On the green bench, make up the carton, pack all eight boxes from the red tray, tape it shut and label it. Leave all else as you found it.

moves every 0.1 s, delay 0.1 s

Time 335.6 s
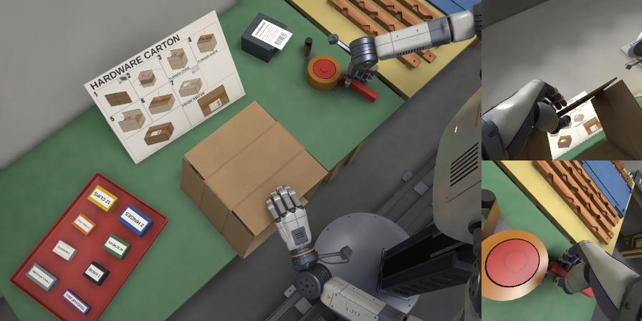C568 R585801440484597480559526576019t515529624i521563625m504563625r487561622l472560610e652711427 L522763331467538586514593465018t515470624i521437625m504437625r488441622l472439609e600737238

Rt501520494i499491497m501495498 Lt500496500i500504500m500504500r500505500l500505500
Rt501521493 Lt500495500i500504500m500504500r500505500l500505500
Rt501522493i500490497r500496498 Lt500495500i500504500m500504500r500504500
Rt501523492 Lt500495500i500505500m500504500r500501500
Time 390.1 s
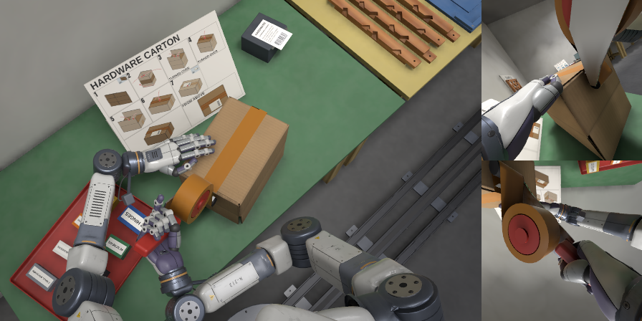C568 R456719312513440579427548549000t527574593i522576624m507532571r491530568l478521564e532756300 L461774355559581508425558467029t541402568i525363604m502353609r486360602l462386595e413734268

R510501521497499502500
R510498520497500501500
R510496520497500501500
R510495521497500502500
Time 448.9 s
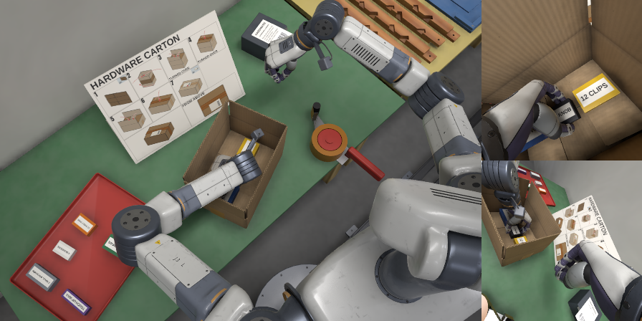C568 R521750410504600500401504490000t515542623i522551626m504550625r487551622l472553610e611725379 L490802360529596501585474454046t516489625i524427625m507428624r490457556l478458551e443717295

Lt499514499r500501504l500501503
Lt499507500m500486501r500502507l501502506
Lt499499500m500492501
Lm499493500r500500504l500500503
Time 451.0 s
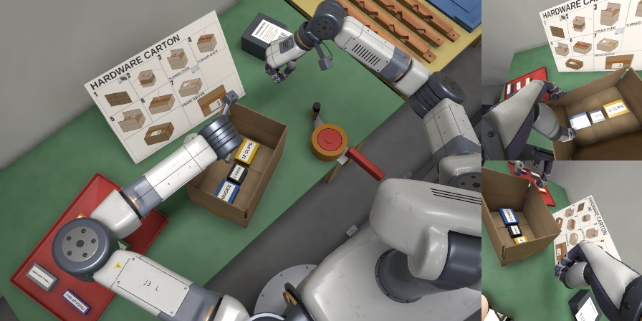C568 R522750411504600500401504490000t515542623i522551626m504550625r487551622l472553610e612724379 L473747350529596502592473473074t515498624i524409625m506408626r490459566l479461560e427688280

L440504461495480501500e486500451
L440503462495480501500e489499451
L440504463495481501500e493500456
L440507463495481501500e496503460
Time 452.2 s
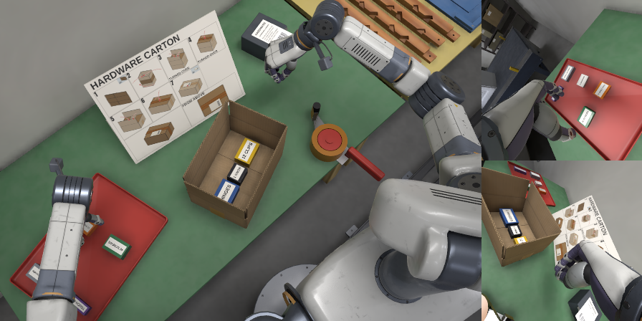C568 R522750410504600500401504490000t515542623i522551626m504550625r487551622l472553610e612724379 L396761305524597505580478555074t515498624i524409625m506408626r490459566l479461560e420691236

L440520470496482502500e499505514
L440521470496482501500
L447525475497485501500
L454530478497487502500
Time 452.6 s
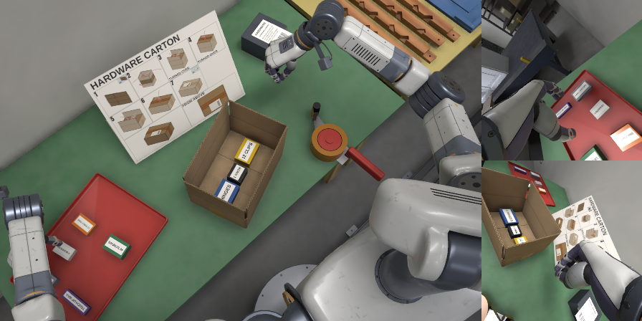C568 R522749410504600501401504490000t515542623i522551626m504550625r487551622l472553610e612724379 L373768293522598505566482573074t515498624i524409625m506408626r490459566l479461560e420694242

L469532486498491502500
L486534495
L498525501
hold
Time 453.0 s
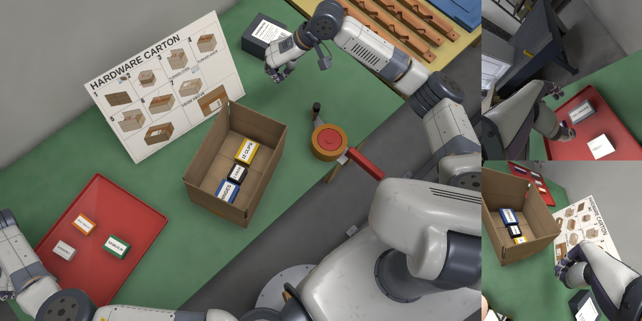C568 R521750411504600500401504490000t515542623i522551626m504550625r487551622l472553610e612724379 L356781285520598505552485584074t515498624i524409625m506408626r490459566l479461560e421703254

hold
L500500501
hold
hold
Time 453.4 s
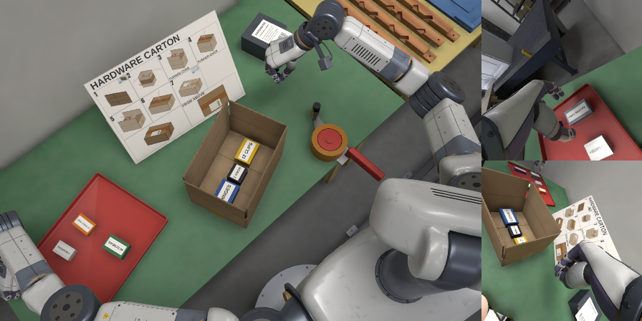C568 R522750410504600500401504490000t515542623i522551626m504550625r487551622l472553610e612724379 L356785285519598505553486584074t515498624i524409625m506408626r490459566l479461560e421705255

L501513501t500495500i500505500m500505500
L502525501
L502532502t500495500i500505500m500505500
L501531502t500495500i500505500m500505500
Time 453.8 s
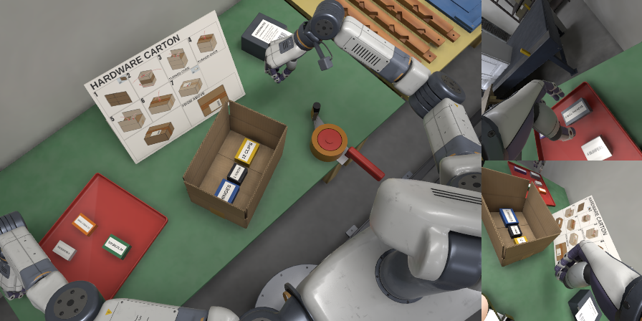C568 R522750410504600500401504490000t515542623i522551626m504550625r487551622l472553610e612724379 L357789285519598505553486584070t515496624i524411625m506411626r490459566l479461560e423708257

L501527502t500495500i500505500m500505500
L500521501t500495500i500505500m500505500
L500512500t500496500i500505500m500505500
Lt500496500i500505500m500505500
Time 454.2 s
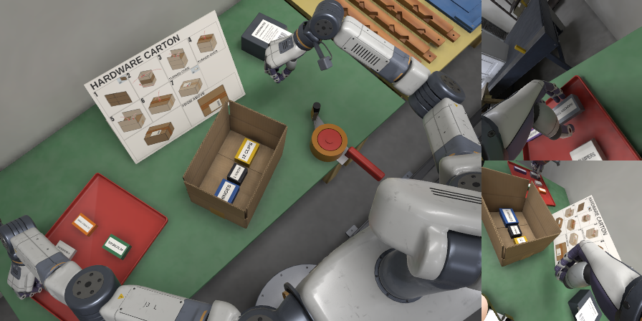C568 R521750411504600500401504490000t515542623i522551626m504550625r487551622l472553610e612724379 L357801286520598505553485584058t515490624i524417625m506417626r490459566l479461560e427717266

Lt500496500i500505500m500505500
Lt500496500i500505500m500506500
L500500500t500496500i500505500m500506500
Lt500496500i500505500m500506500
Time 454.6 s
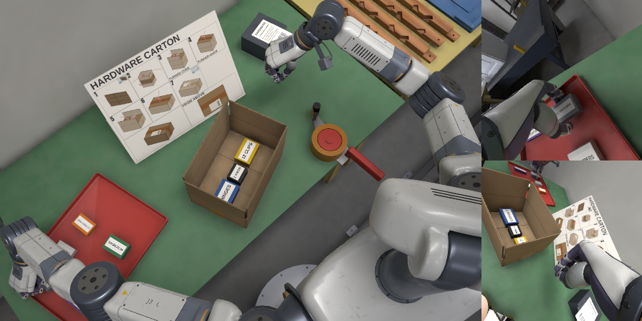C568 R522750410504600500401504490000t515542623i522551626m504550625r487551622l472553610e612724379 L357803286519598505553486584046t515485624i524423625m506424626r490459566l479461560e428718267

Lt500496500i500505500m500506499
Lt500496500i500505500m500506499
Lt500501500i500505500m500501500
Lt500494499i500502499m500503499r500500499l500500499
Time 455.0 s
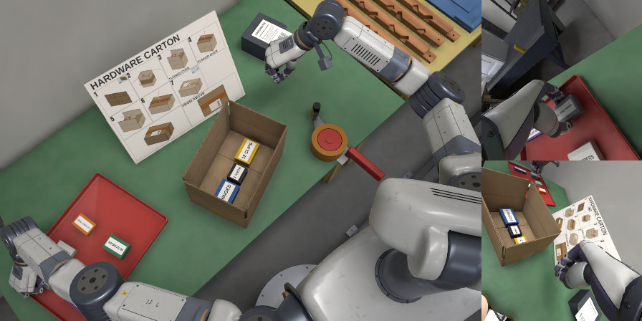C568 R522750410504600500401504490000t515542623i522551626m504550625r487551622l472553610e612724379 L357803286519598505553486584038t515482625i524429625m506429626r490459566l479461560e427717267

Lt501486498i499504499m500505498r500500497l500500498
L500497500t501480496i499506498m500508497l500500497
L500485500r500500497l501500497
L500469500t501482496i499509498m500510497r500500497e484472477
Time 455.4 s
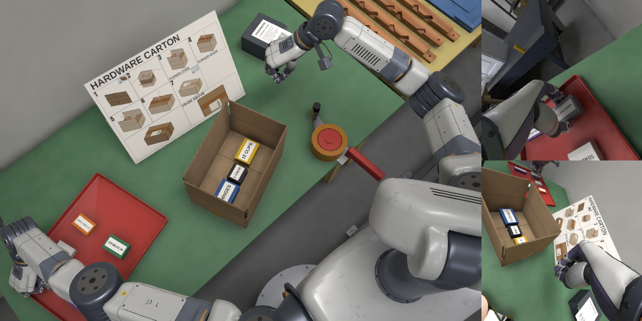C568 R521750411504600500401504490000t515542623i522551626m504550625r487551622l472553610e612724379 L357803286519598505553486584036t515481624i523429625m506430625r490459564l479461558e427717266

L503452501500501500500l501499497
L510444504500503499500r500500497
L524448511500508500500
L537457519500513500500r499500497l500500498
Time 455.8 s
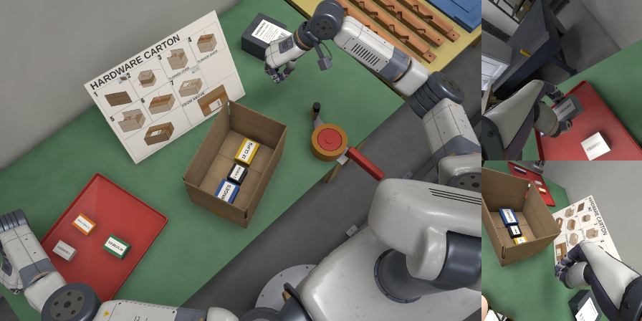C568 R521750410504600500401504490000t515542623i522551626m504550625r487551622l472553610e612724379 L359785287519598504555486583035t515480624i524429625m506430625r491460561l480460555e421703254

L548466525500517499500
L556471530500520499500
L561475533500521499500r500499498l500499499
L563476533500522499500
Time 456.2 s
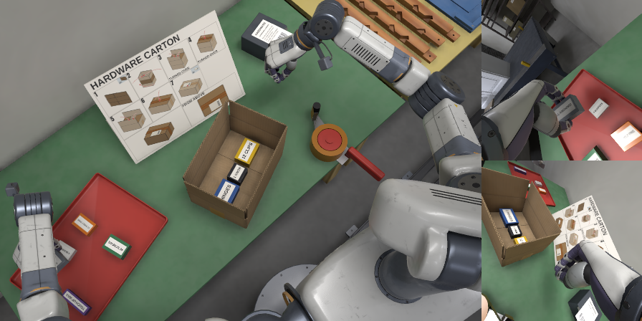C568 R522750410504600500401504490000t515542623i522551626m504550625r487551622l472553610e612724379 L374771294519598500569486571035t515480624i524429625m507430625r490460559l479460553e420694241

L563475533500522499500
L563475533500522499500r500499499l500499499e499491512
L563476534500522499500e499490520
L563478534499522499500e500493526
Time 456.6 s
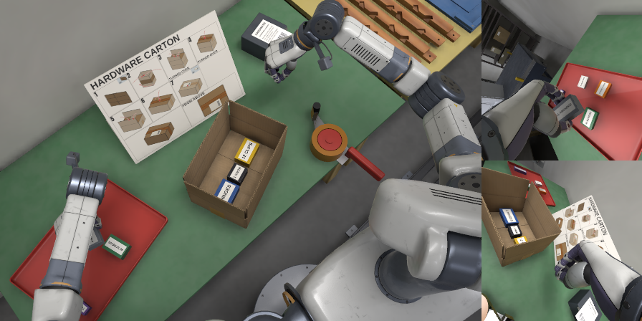C568 R521750410504600500401504490000t515542623i522551626m504550625r487551622l472553610e612724379 L404759309518598494590486542035t515480624i523429625m507430625r490459557l479459552e419691241

L564481534499522499500r500499499e501495533
L566485534500522499500e504494539
L566490534500521499500e506497545
L566494534500520499500e510499550
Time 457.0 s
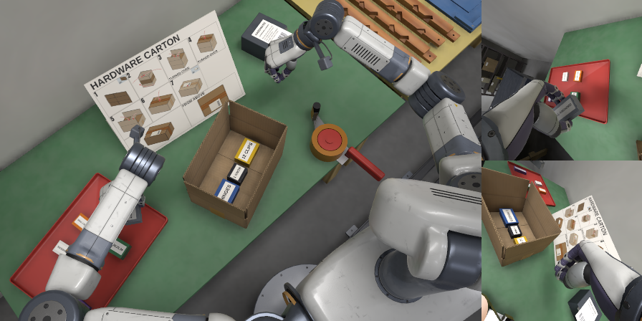C568 R521749411504600500401504489000t515542623i522551626m504550625r487551622l472553610e612724379 L427752321515598488598486516035t515480624i523429625m507430625r490458556l478459551e420688254

L566497534500519499500e514492553
L566498534500519500500e520481557
L566498534500519500500e526482558
L565499533500518499500e530492555
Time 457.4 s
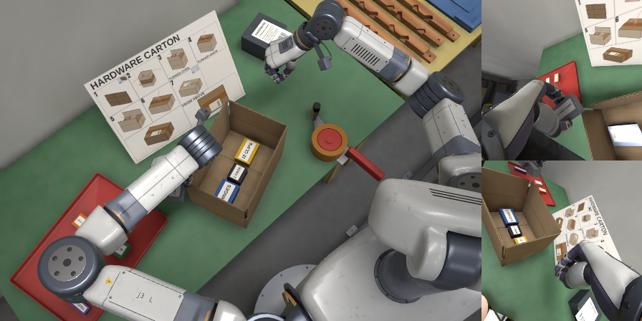C568 R521750410504600500401504490000t515542623i522551626m504550625r487551622l472553610e612724379 L459749337511598484598486483035t515480624i524429625m507430625r490458556l478458551e426685277

L558500529500516499500e528500546
L546499523500513499500e526499536
L528499514501508500500e515500520
L511499505501503500500
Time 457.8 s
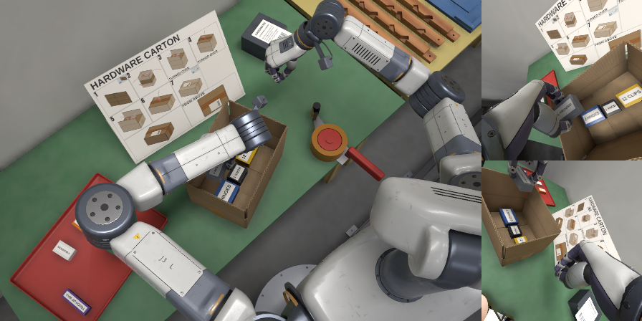C568 R522750411504600500401504490000t515542623i522551626m504550625r487551622l472553610e612724379 L483749349507598481591486461035t515480624i523429625m507430625r490458556l478459551e438682297

hold
L499501499500500499500
hold
hold
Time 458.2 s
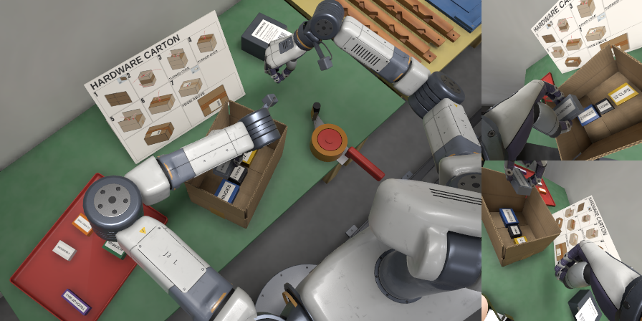C568 R521750410504600500401504489000t515542623i522551626m504550625r487551622l472553610e612724379 L485749350507598481590486458035t515480624i523429625m507430625r490458556l478458551e440683299

L500512501
L500527500
L499539497
L497544494e500522500
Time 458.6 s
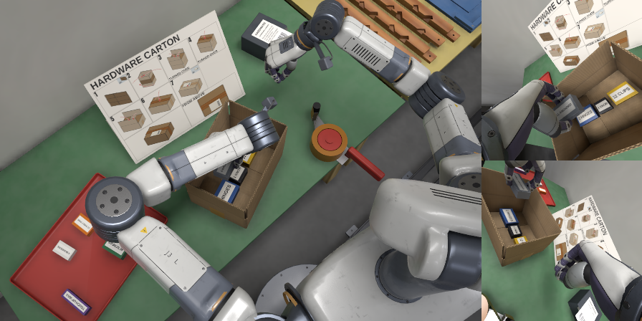C568 R522750410504600500401504490000t515542623i522551626m504550625r487551622l472553610e612724379 L486754350507598481590486458035t515480624i523429625m507430625r490458556l478459551e440686300

L496546490e499521498
L495544487
L494542487
L495540488
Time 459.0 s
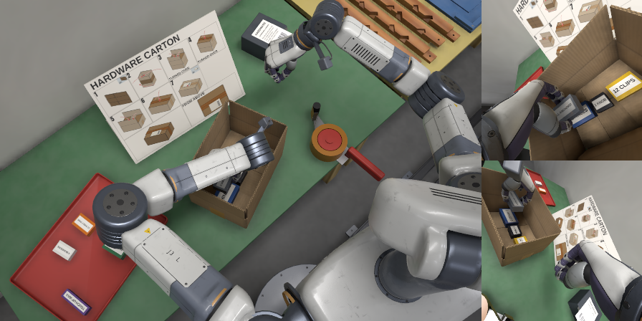C568 R522750411504600500401504490000t515542623i522551626m504550625r487551622l472553610e612724379 L484773347507598481590486458035t515480624i523429625m507430625r490458556l478458551e440695299

L497537493
L498532497e504516501
L500524499
L500515500
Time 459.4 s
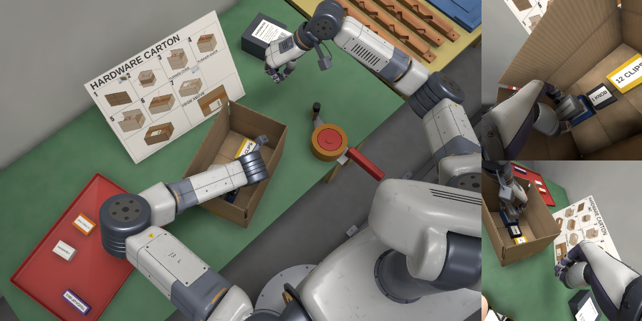C568 R521750410504600500401504490000t515542623i522551626m504550625r487551622l472553610e612724379 L482789343507598481590486458035t515480624i523429625m507430625r490458556l478458551e440704298

L500508500
hold
hold
hold
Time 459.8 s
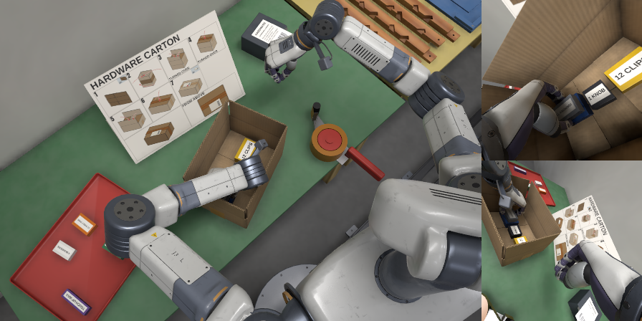C568 R522750411504600500401504490000t515542623i522551626m504550625r487551622l472553610e612724379 L482793343507598481590486458035t515480624i523429625m507430625r490458556l478458551e441707298

Lt500491499i500504500m500505499
Lt500501500i500501500m500501500
Lt500502500i500498500m500498500
Lt500504500i500496500m500496500
Lt500509500i500488500m500487500r500501502l500501501
Lt500521500i500479500m500477500r500503503l501503503
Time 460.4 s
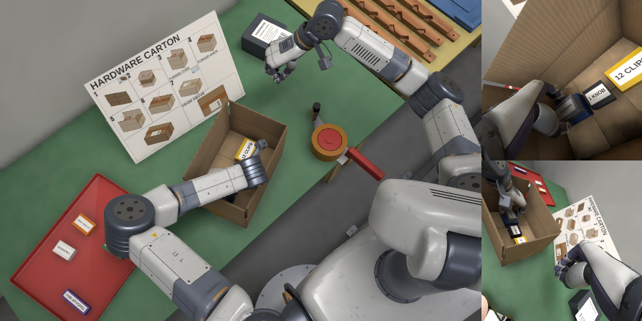C568 R522750410504600500401504490000t515542623i522551626m504550625r487551622l472553610e612724379 L482793343507598481590486458040t515483624i524427625m507428626r490458556l478458551e441707298

Lt500516500m500481500r500502506l501502505
Lm500489499r500501504
Lr500500503l500500503
Lr500500502
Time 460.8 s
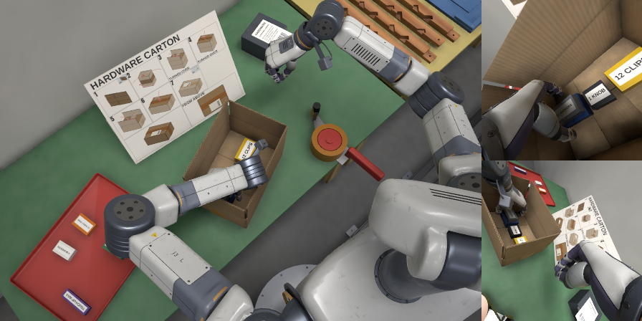C568 R522750410504600500401504490000t515542623i522551626m504550625r487551622l472553610e612724379 L482793343507598481590486458079t515500625i524407626m507407626r490460561l479461555e441707298

Lr500500502l500500502
Lt500499500r500500502
L500493500r500500502l500500502
L500479500r500500502l500500502
L501465503
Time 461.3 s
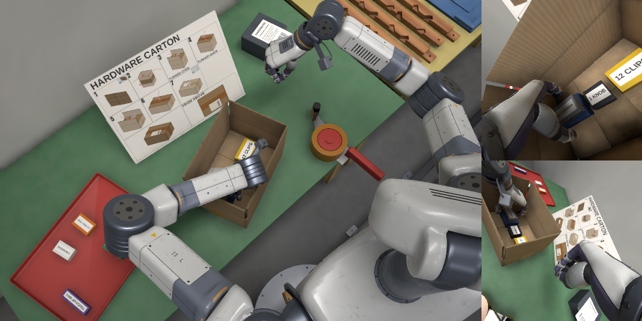C568 R521750411504600500401504490000t515542623i522551626m504550625r487551622l472553610e612724379 L482791343507598481590486458079t515500624i524406625m507406625r490460564l479461558e440706298

L503455506e497474502
L505447511e501469506
L508440516e502466507
Re500501500 L504437514499502500500e500465502
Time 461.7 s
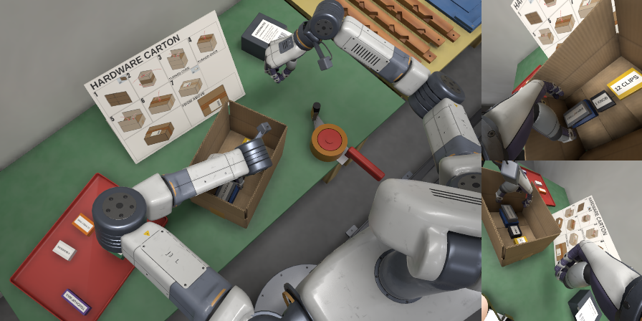C568 R521749410504600500401504490000t515542623i522551626m504550625r487551622l472553610e612724379 L484771347507598482590486458079t515500624i524406625m507406625r490460566l478461560e439696298

L494436505500504499500e493463490
L475450491500510498500
L453475477501519496500
L438495469501525495500
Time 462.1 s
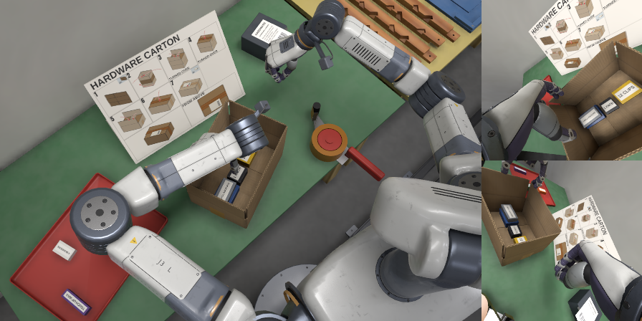C568 R522750411503600500401504490000t515542623i522551626m504550625r487551622l472553610e612724379 L478748347506598481585485449079t515500624i524406625m507406625r490460566l478461560e435682293

L433502467502527495500e464504405
L434504467502528495500e477506404
L436505468502529495500e489507408
L440508468502529495500
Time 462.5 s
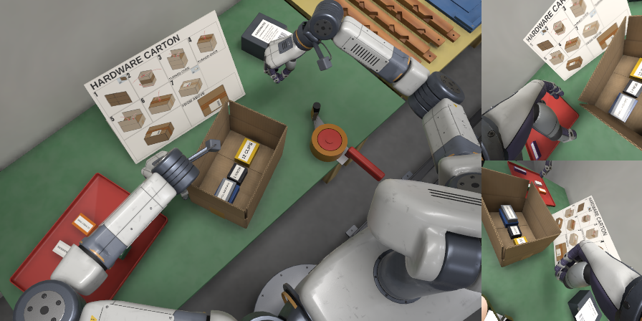C568 R521750410504600500401504489000t515542623i522551626m504550625r487551622l472553610e612724379 L450749333507598481557480420079t515500624i524406625m507406625r490460566l478461560e420683256

L444512470502529495500
L450518472501529495500
L456522475501530495500
L461525477502530495500
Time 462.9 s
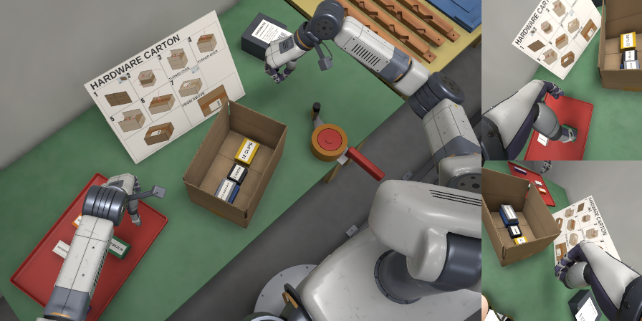C568 R521749410504600500401504490000t515542623i522551626m504550625r487551622l472553610e612725379 L428754321506598480518479404079t515500624i524406625m507406625r490460566l478461560e421687228

L465529477502531495500
L468532477502532495500
L470539478503532494500
L472545480503531494500e496512521
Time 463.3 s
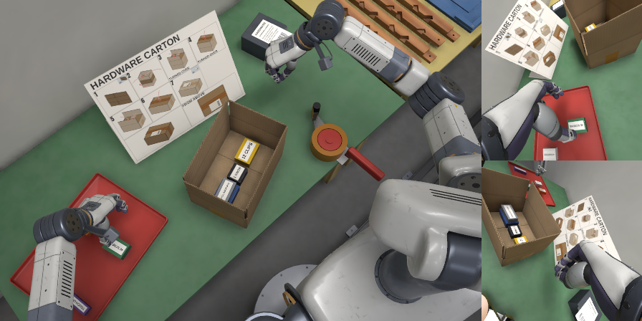C568 R522750410504600500401504490000t515542623i522551626m504550625r487551622l472553610e612725379 L415765312505598480478481404079t515500624i524406625m507406625r490460566l478461560e422691223

L481544487502521497500
L491538495501510499500
L499525499
hold
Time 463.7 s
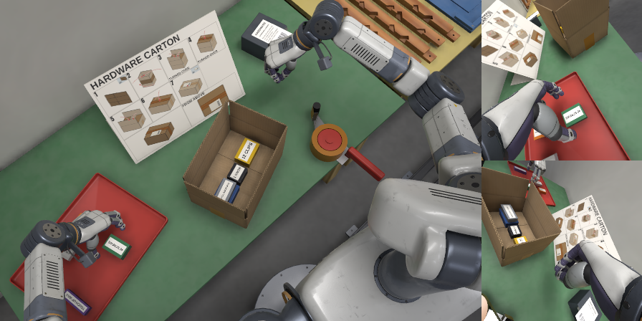C568 R521750411504600500401504490000t515542623i522551626m504550625r487551622l472553610e612724379 L407785307506598481449486415079t515500624i524406625m507406625r490460566l478461560e421697231

hold
hold
hold
hold
L500513499t500496500i500503500m500504500
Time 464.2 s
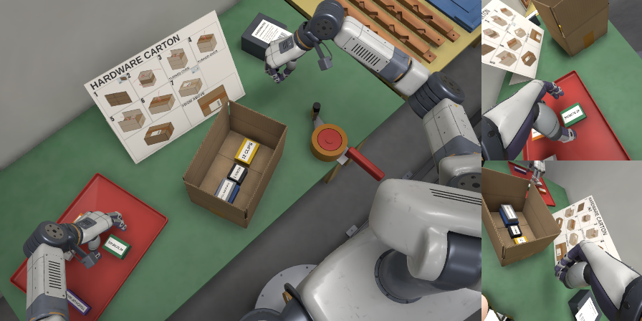C568 R522750410504600500401504490000t515542623i522551626m504550625r487551622l472553610e612724379 L407785307505598481449486415079t515500624i524406625m507406625r490460566l478461560e421698232

L499525498t500495500i500505500m500505500
L499532498t500495500m500505500
L499531499t500495500i500505500m500505500
L500528499t500495500i500505500m500505500
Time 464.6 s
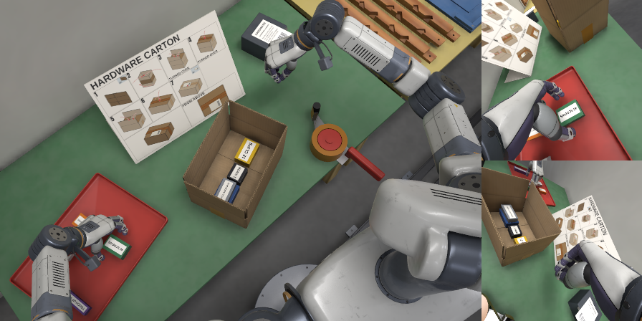C568 R522750410504600500401504490000t515542623i522551626m504550625r487551622l472553610e612724379 L406794306505598481449486415070t515496624i524411625m507411625r490460566l478461560e421702235

L500521500t500495500i500505500m500505500e501508509
L500511500t500496500i500505500m500505500e500503507
L500504500t500496500i500505500m500505500
Lt500496500i500505500m500505500
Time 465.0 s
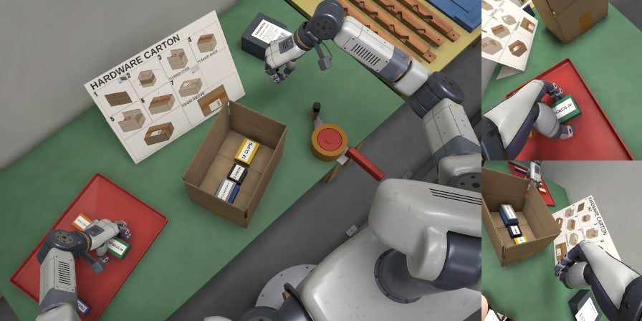C568 R521750410504600500401504490000t515542623i522551626m504550625r487551622l472553610e612724379 L406803306505598481449486415059t515490624i524416625m507416625r490460566l478461560e421705239

Lt500496500i500505500m500505500
Lt500496500i500505500m500505500
Lt500496500i500505500m500505500
Lt500496500i500505500m500505500
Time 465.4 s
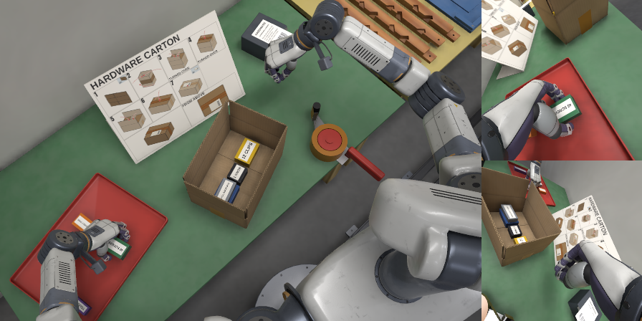C568 R522750410504600500401504490000t515542623i522551626m504550625r487551622l472553610e612724379 L406803306505598481449486415049t515486624i524422625m507422625r490460566l478461560e421705239

Lt500496500i500505500m500505500
Lt499500500i500501500m499500500
Lt500493499i500502499m500502499l500500499
Lt501486498i499505499m500505498r500500497l501500497
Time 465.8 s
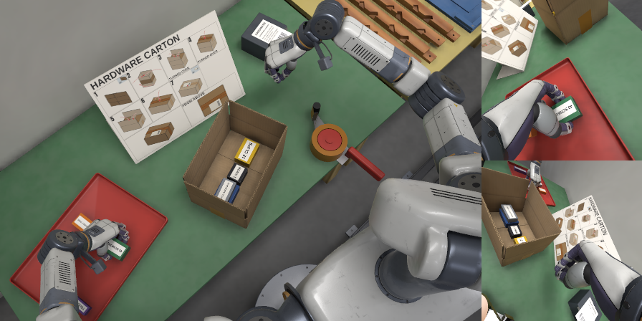C568 R522750410504600500401504490000t515542623i522551626m504550625r487551622l472553610e612724379 L406803306505598481449486415043t515484625i524426626m507426626r490460566l478461560e421705239

L500497500t502481497i499508499m500508498
L500484500t501483497i499508499
L501468501t501483497i499510498m500510498r500500497l501499497
L503451502500497500500i499511498
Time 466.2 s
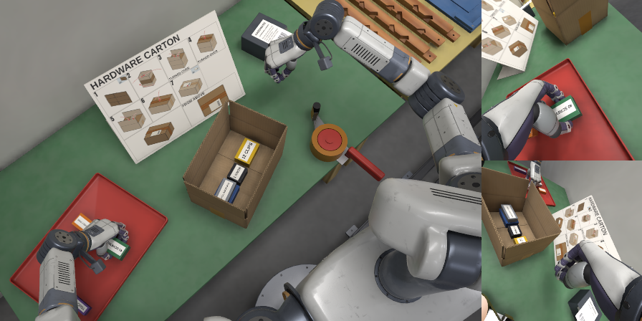C568 R521750411504600500401504490000t515542623i522551626m504550625r487551622l472553610e612724379 L406801306505598481449486415041t515482624i523426626m506426625r490460563l479461557e421704238

L506441504500493500500r500500497
L513440510500483500500i499510498r500500497l500500498
L520445515500474500500
L524454518500468499500m499509497r499499497l500500498e504483477
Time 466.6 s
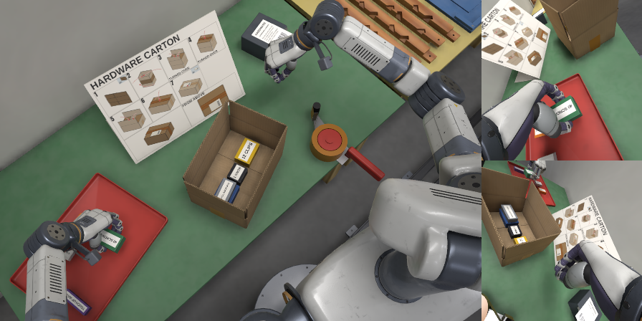C568 R521750410504600500401504490000t515542623i522551626m504550625r487551622l472553610e612724379 L409778308507598482460486409040t515482624i523427625m507427625r491460560l479460554e421695227

L526462519500466499500
L529468521499467499500
L531470522499467499500r500499499l500499499
L535473526500468500500
